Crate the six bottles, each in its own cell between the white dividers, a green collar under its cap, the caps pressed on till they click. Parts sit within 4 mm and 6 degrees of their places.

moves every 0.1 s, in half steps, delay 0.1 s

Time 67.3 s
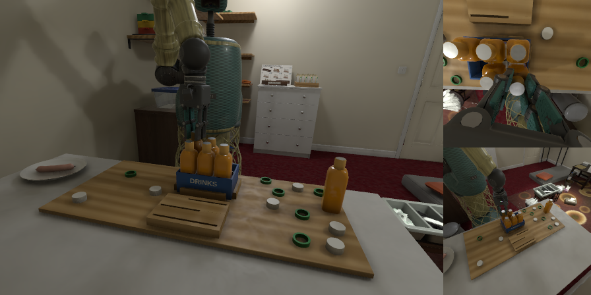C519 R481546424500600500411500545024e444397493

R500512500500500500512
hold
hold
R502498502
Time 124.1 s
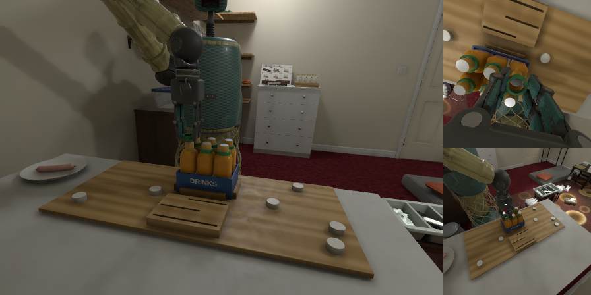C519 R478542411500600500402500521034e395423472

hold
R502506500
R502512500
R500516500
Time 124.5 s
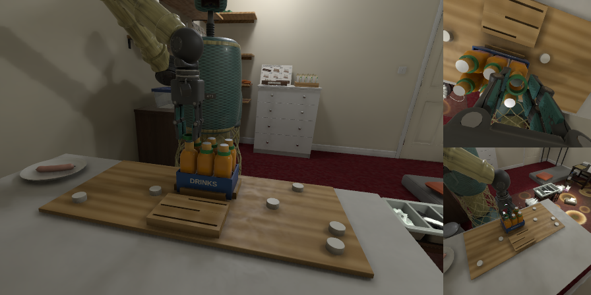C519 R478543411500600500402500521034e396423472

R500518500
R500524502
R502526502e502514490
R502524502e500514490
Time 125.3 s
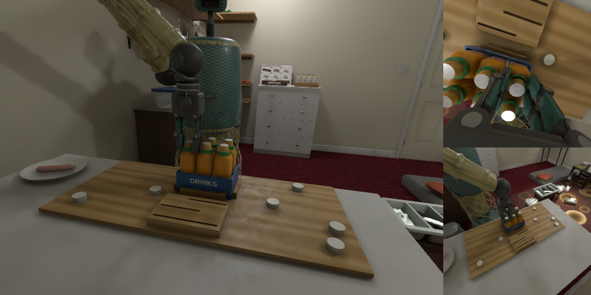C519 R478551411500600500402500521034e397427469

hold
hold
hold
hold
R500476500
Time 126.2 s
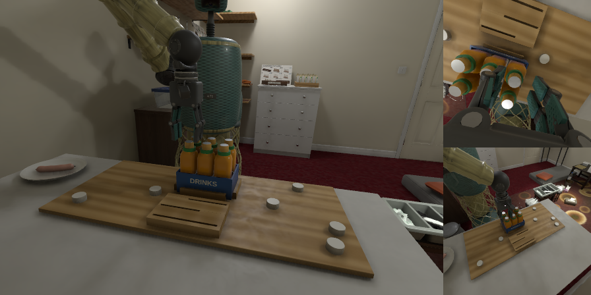C519 R476542410500600500402500519054e394424472

R417498472500484500500e435520513
R419538474500486500500e444534499
R433568477500488500500e461542486
R455592484500490502500e481548475
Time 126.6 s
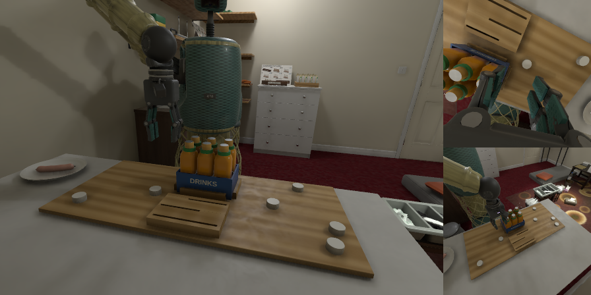C519 R460544405500600500400500509054e381427474

R472598491500494502500e495548470
R484598497e507544468
R494592500e513540469
R500570500
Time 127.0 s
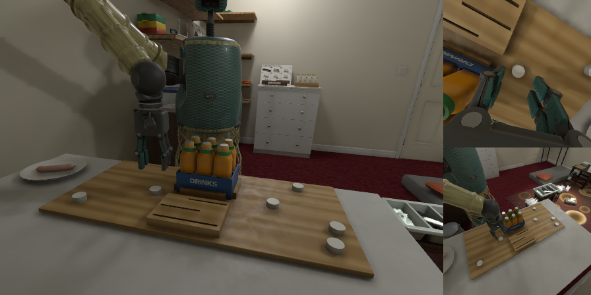C519 R454565403500600501400500505054e379438468

R500544500
R500520500
hold
hold
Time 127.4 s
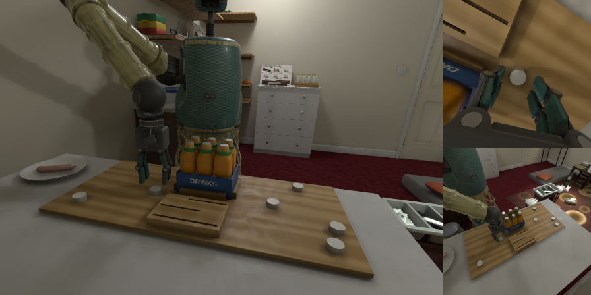C519 R454574403500600501400499505054e382442464

hold
R498510500
R496524500
R498534500
R500536500e501522488
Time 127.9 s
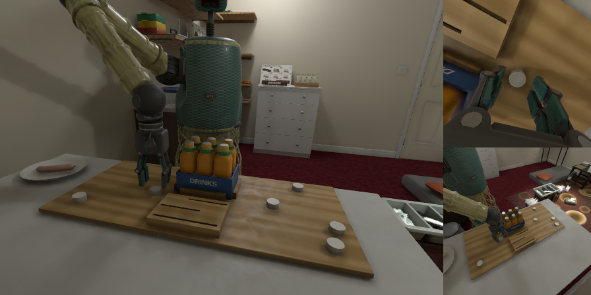C519 R453577403500600501400500505054e382443463

R500528500e496520492
R498520500e500512494
R500510500e502504498
R502502500500498500500e502500500
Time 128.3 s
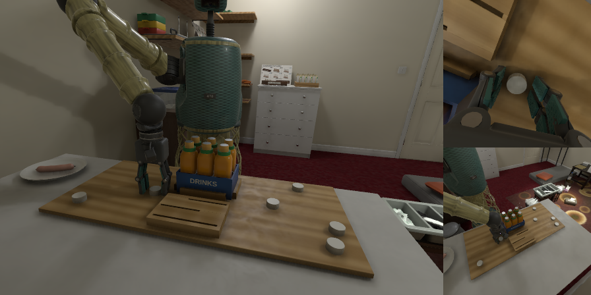C519 R453583403500600501400500505054e383447461

hold
R500498500500500500460
R500500502500500500460
R500500502500500500460
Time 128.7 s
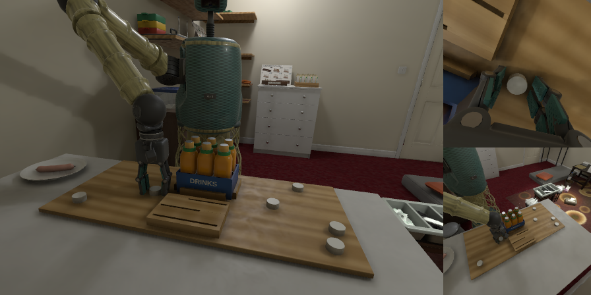C519 R453583403500600501400500504046e383448461

R500500500500500500465
hold
hold
hold
R502476500
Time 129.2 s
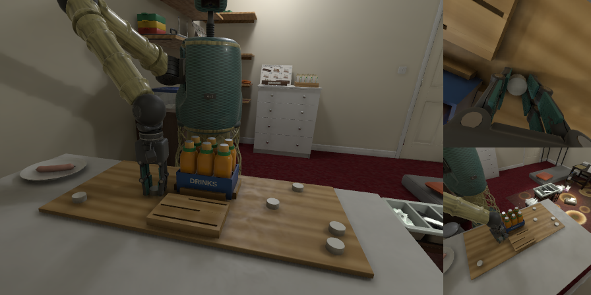C519 R453583403500600501400500504031e383448461

R502452500500502500500
R502424502e485462525
R506408504500504500500e483456531
R512398505500504500500e488452534
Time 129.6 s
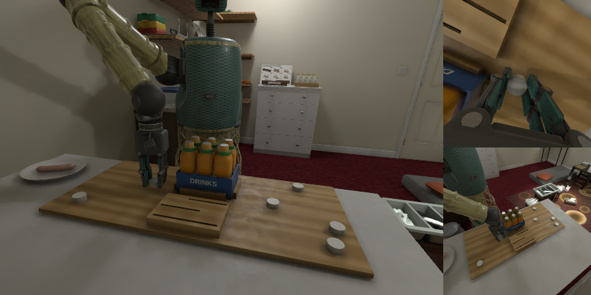C519 R453574403500600500400500505031e381442465

R518398505502506500500e495454532
R526400507502506500500e503454530
R536404512500506500500e511454527
R547412516500508500500e523456521
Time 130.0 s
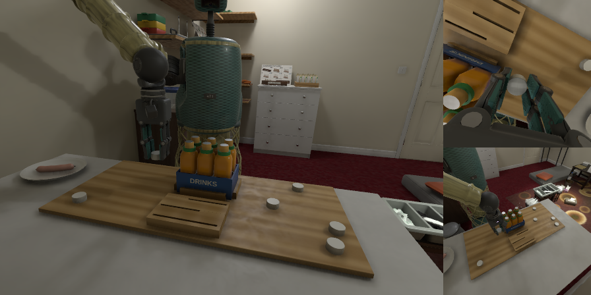C519 R457552404500600500400500509031e380432472

R559424519502510500500e535458514
R573448523502512500500e548466504
R577472524500512500500e552474498
R559496519500510500500e544488494
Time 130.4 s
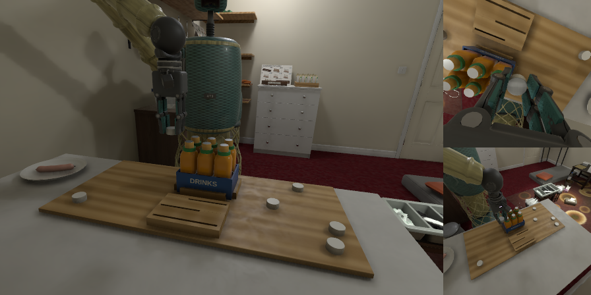C519 R471535409500600501402500517031e390421475

R536508512500506500500e528496493
R516508505
R504504502500502498500
hold
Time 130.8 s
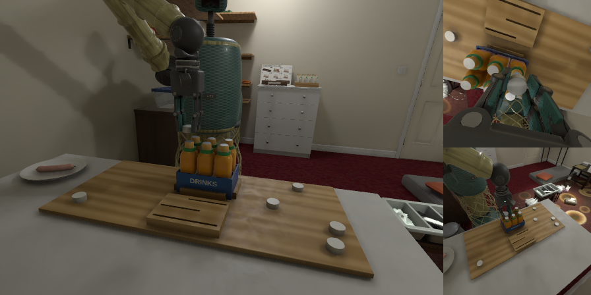C519 R478536411500600500402499521031e394421474

R500500500500500500500
R500502500
R502512498
R500524498
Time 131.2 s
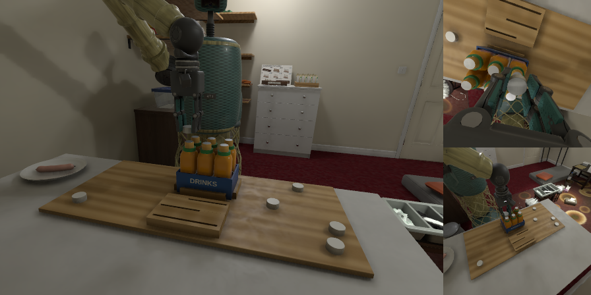C519 R478537411500600501402500522031e394421474

R500530498
R500530500
R502526500e500512490
R502524500
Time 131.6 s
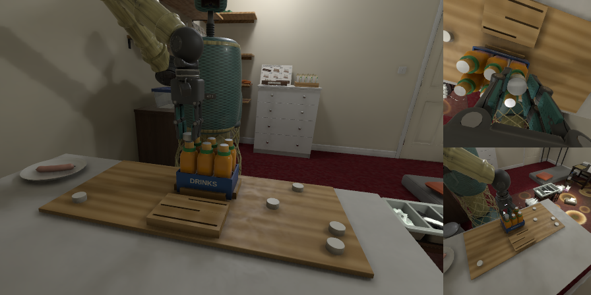C519 R478542411500600501402500522031e395423472

R500526500
R500528500
R500528500
R500534500
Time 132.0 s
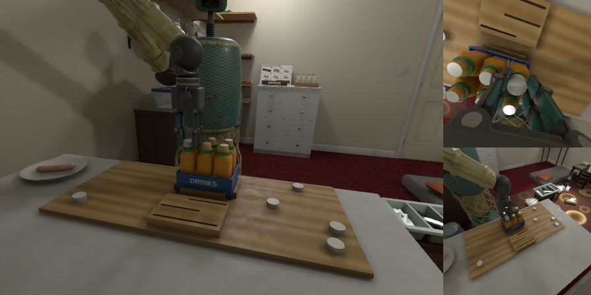C519 R478547411500600501402500522031e396425470

hold
R498530500
R498518500e494510496
R498506498500502500510e492506498
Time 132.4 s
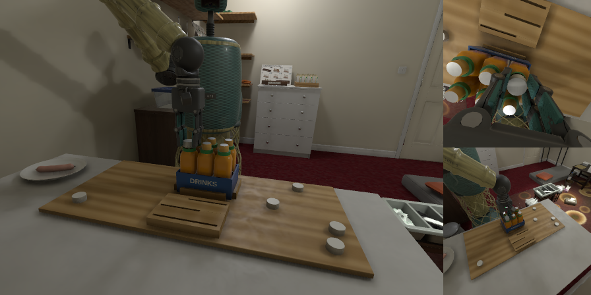C519 R478547411500600500402500521031e397425470

R500504498e496504498
R500504500
hold
hold
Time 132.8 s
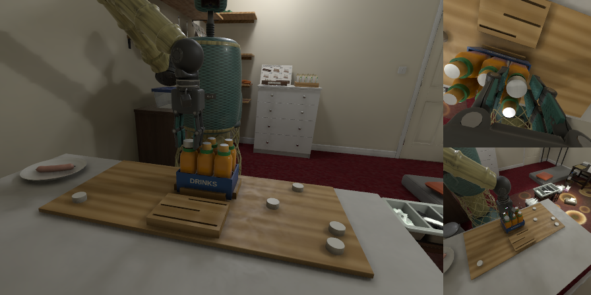C519 R478548410500600500402500522042e396426469

hold
hold
R502478500
R506458498500500500512
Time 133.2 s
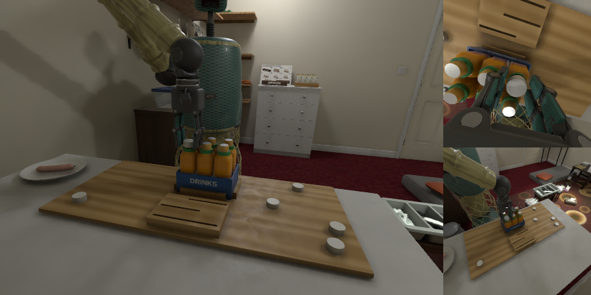C519 R478548411500600500402500522042e396426470

R528450491
R555456480
R579466472e559504481
R594476468e571514473
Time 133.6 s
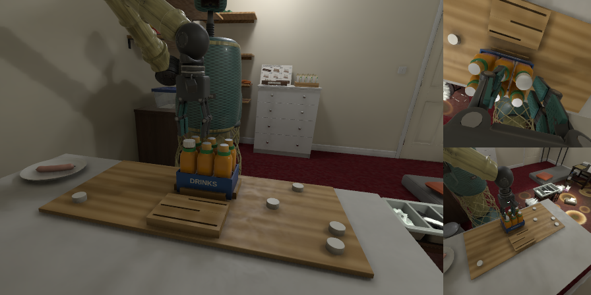C519 R484538408500600500403500522054e400422471

R600488467e583518470
R600498467e587524470
R600512467e588532468
R598522466
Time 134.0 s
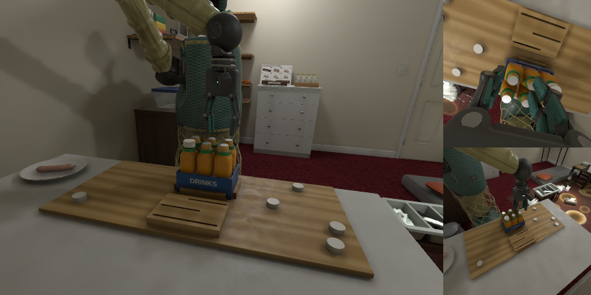C519 R504535401500600501403499522054e417426465

R592536466
R587550470500498498500
R579564474e573564469
R567576477e565568471
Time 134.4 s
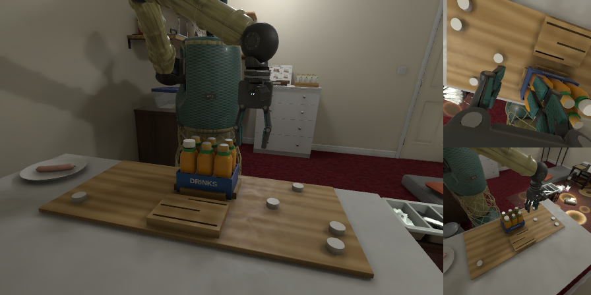C519 R524542394500600501402499522054e436436458

R553588480e557566475
R541594484e549564478
R526596491e537562480
R514590495e525554483
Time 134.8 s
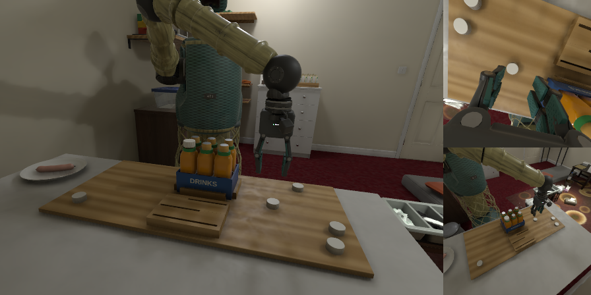C519 R537560390500600502402499521054e449450453

R504570496e515540487
R502546498e508526492
R500522502e502512496
hold
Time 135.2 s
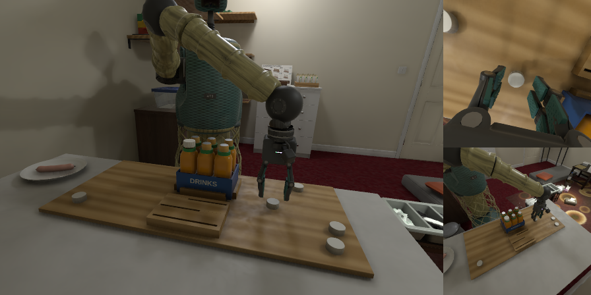C519 R539575389500600501402500521054e454460450

hold
hold
R502508502
R504518506
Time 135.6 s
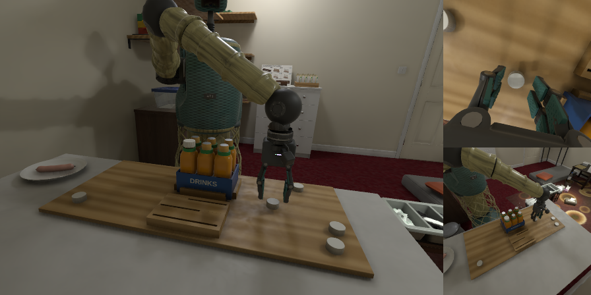C519 R539576389500600501402500521054e453460450

R502526506
R500526502
R500522500
R500516500
